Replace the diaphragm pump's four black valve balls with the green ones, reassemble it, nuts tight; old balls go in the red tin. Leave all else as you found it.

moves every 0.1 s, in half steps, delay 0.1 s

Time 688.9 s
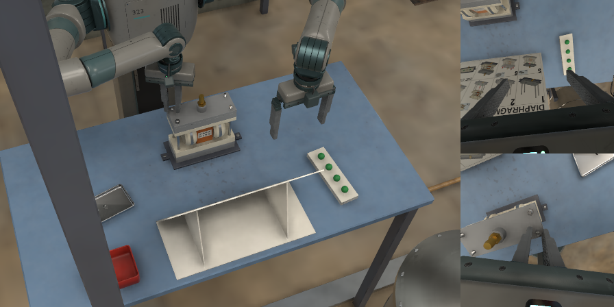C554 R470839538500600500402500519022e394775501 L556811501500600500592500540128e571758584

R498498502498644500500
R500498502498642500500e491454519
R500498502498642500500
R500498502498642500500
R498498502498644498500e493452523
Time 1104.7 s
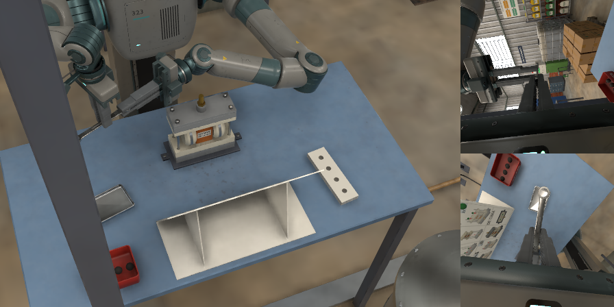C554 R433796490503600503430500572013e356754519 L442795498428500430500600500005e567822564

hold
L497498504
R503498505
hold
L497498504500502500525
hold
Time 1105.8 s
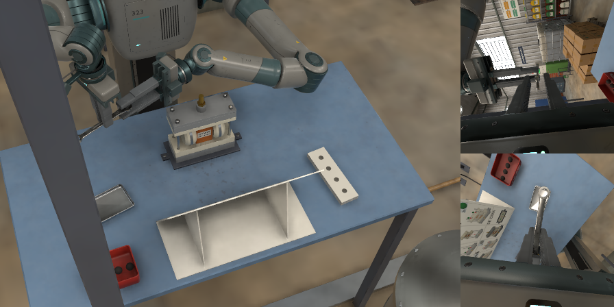C554 R434796490503600503430500572013e357754519 L442795498428500431500600500030e567822564

L570490565e568494558
R496502499 L587482573e582484574
R480514487 L599466569e594460590
R457534476500494500500 L605450557e599444601
R435558475498480500500 L609438546e595424611
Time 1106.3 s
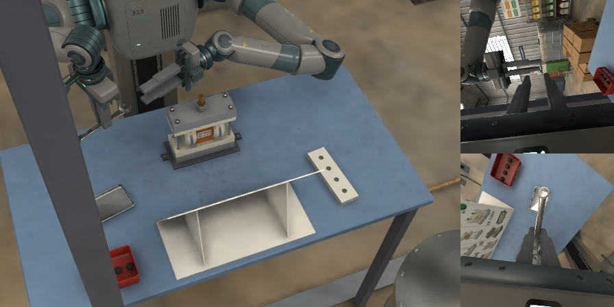C554 R432797489503600503430500572013e356755518 L457791510428500430500600500030e580820576

R421580487498464500500 L608432538e588416618
R416596508498452502500 L602432535e576416618
R417604529498446502500 L594434532e564422614
R418608539498444502500 L581446528e548436600
R419610543498444500500 L564458521e533448579
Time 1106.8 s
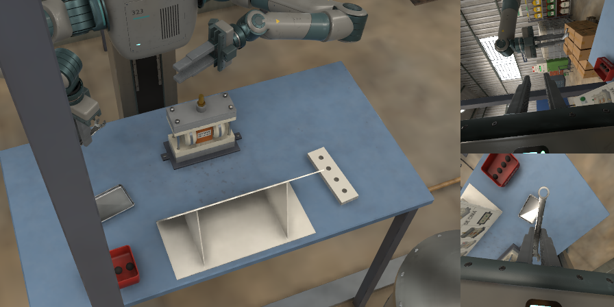C554 R417815488502600502413501550013e342767519 L478779517428500431500600500030e598804599

R419610543498444500500 L536474513e519466549
R419610543498444500500 Le507482521
R419610543500444500500 L504496503
R419610543500444502500
R421610541500444502500
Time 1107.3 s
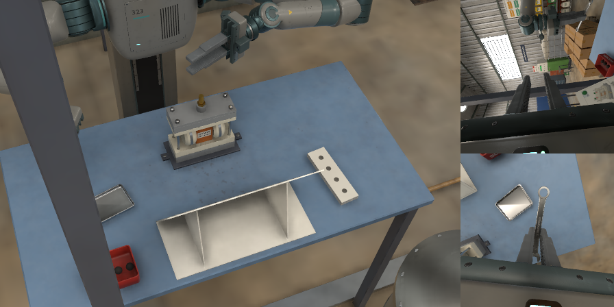C554 R400838496502600501401502513013e323784526 L484774519428500431500600500030e602797609

R426612540498442502500
R430616538498442502500
R436622535498446502500 L499498504
R449624529500458502500
R463622521500470500500
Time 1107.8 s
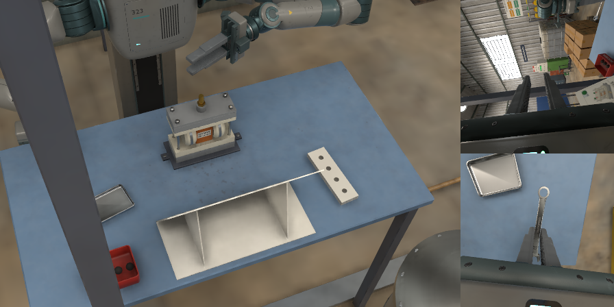C554 R385865504500600500404500470013e307802539 L484774519428500431500600500030e602797609

R480612513
R491596507
R497574504498498500500e502510498
R501550504
R501526504
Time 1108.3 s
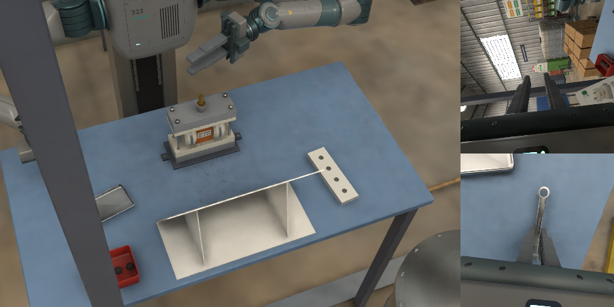C554 R382883505500600500407500464013e305806541 L484775519428500431500600500030e602797609

hold
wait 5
R500496500
hold
hold
hold
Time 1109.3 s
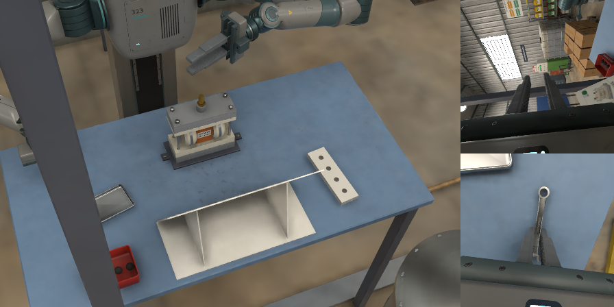C554 R382885505500600500407500464013e305806541 L484775519428500431500600500030e602797609

R502498502500500500519
hold
hold
R500498502
R500496502 L501498504500500500540
R500478502 L501498504500500500540
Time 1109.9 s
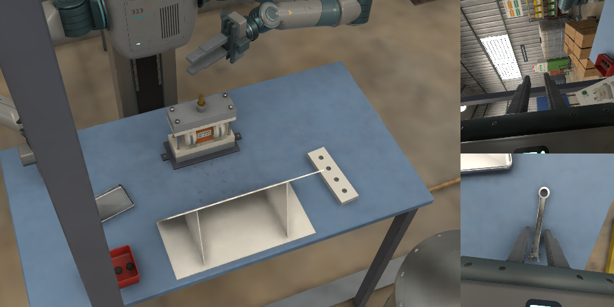C554 R382885505500600500407500464032e306806541 L484775519428500431500600500030e602797609

R500456502 L501498504500500500540
R502426502 L499498504500500500524
R502406502
R502388502
R502380502500500500540
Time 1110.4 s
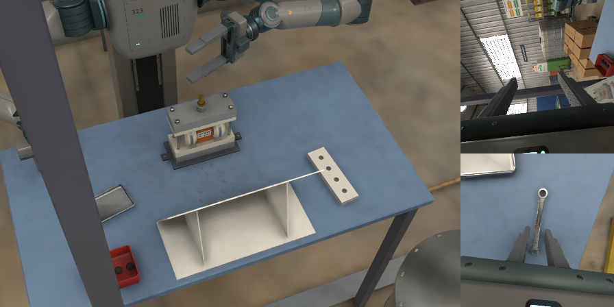C554 R382876505501600500407500464032e305805542 L484774519428500431500600501090e602797609

R502380502500500500540
R502386502500500502540e510466489
R501402504e512468488
R500418502e512466490 L502498502
R499444504502500500500e509480491
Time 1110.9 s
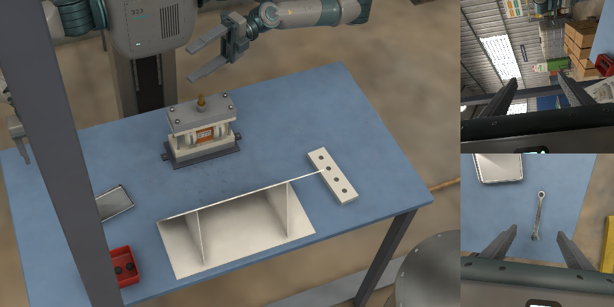C554 R382853505501600499407500464090e306800541 L484775519428500431500600501090e602797609

hold
hold
hold
hold
hold
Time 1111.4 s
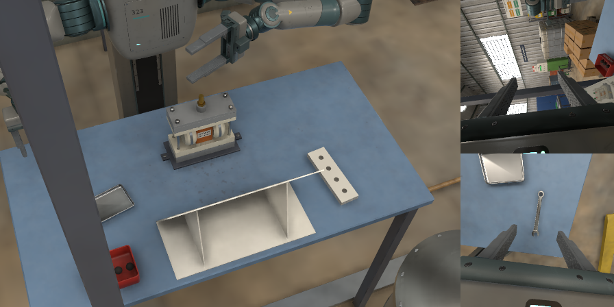C554 R382846505500600500407500464090e307797541 L484774519428500431500600501090e602797609

hold
hold
hold
hold
hold
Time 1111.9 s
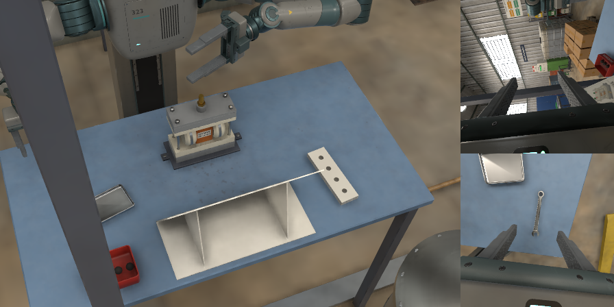C554 R382846505500600500407500464090e307797541 L484774519428500431500600501090e602797609

hold
hold
hold
hold
hold
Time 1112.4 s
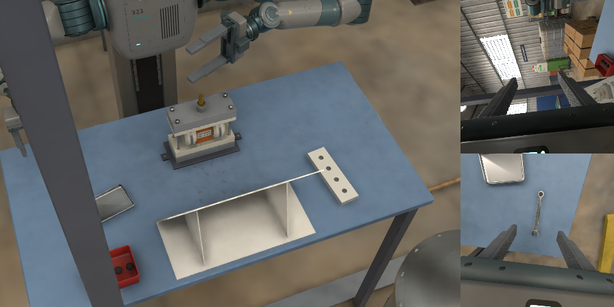C554 R382846505500600500407500464090e307797541 L484774519428500431500600501090e602797609

done
